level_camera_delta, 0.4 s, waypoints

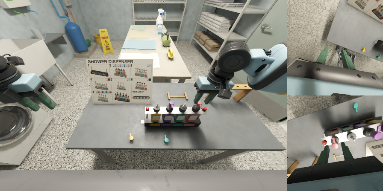R 264 342 274, 0 100 0, -100 0 4, 38. L -358 280 199, 1 100 1, 99 -1 16, 42. Base. Head 0 48. Camera 1334, 0 74 67, 100 0 0

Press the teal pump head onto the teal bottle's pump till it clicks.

R470480480501562500501 L500500500 B500500500
